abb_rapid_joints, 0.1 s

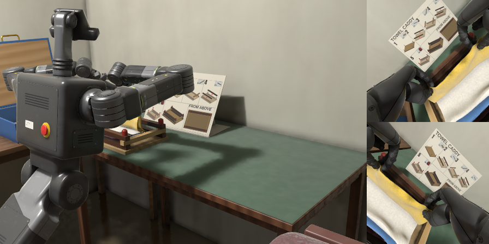R joints 107 5 -89 105 -121 92 -86, 459 99 900, 3 0 -100, 99 10 3, 2, tips 17 42 122, 24 59 125, 7 59 125, -10 43 56, -22 41 51. L joints 103 76 -85 125 72 -65 39, 474 283 903, 3 -1 -100, -97 24 -3, 0, tips 16 -42 123, 26 -56 126, 6 -55 124, -10 -43 56, -22 -42 51. Torso joints 181. Base. Camera -667 -1139 1349, 73 62 -29, 64 -76 -3
T_ROB_R: MoveAbsJ [106.7,4.8,-89.1,104.8,-121.3,92.1,-86.5], vmax, fine, tool0;
T_ROB_R: g_MoveTo 2.2;
T_ROB_R: Set_thumb [17.4,41.9,122.2];
T_ROB_R: Set_index [24.1,59.2,125.4];
T_ROB_R: Set_middle [7.3,59.0,124.8];
T_ROB_R: Set_ring [-10.4,42.7,56.2];
T_ROB_R: Set_little [-21.8,41.3,51.2];
T_ROB_L: MoveAbsJ [102.7,76.1,-84.5,124.5,72.3,-64.8,38.8], vmax, fine, tool0;
T_ROB_L: g_MoveTo 0.0;
T_ROB_L: Set_thumb [16.3,-41.6,122.8];
T_ROB_L: Set_index [26.0,-56.0,125.7];
T_ROB_L: Set_middle [6.2,-55.0,124.5];
T_ROB_L: Set_ring [-10.1,-42.9,55.8];
T_ROB_L: Set_little [-22.0,-42.0,51.1];
Set_torso [180.6];
Set_base [0.0,0.0,0.0];

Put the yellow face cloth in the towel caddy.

T_ROB_R: MoveAbsJ [106.5,4.6,-89.6,105.4,-121.7,92.5,-85.8], vmax, fine, tool0;
T_ROB_R: g_MoveTo 0.0;
T_ROB_R: Set_thumb [18.8,63.7,111.9];
T_ROB_R: Set_index [21.1,44.0,119.5];
T_ROB_R: Set_middle [5.8,45.3,118.6];
T_ROB_R: Set_ring [-10.6,42.4,56.3];
T_ROB_R: Set_little [-21.0,40.5,51.8];
T_ROB_L: MoveAbsJ [102.3,76.6,-84.7,125.3,71.8,-64.4,39.2], vmax, fine, tool0;
T_ROB_L: Set_thumb [18.7,-66.3,110.9];
T_ROB_L: Set_index [21.1,-41.0,119.5];
T_ROB_L: Set_middle [5.2,-43.1,118.2];
T_ROB_L: Set_ring [-10.2,-43.0,55.4];
T_ROB_L: Set_little [-21.6,-42.0,51.2];
Set_base [0.0,-0.2,0.0];
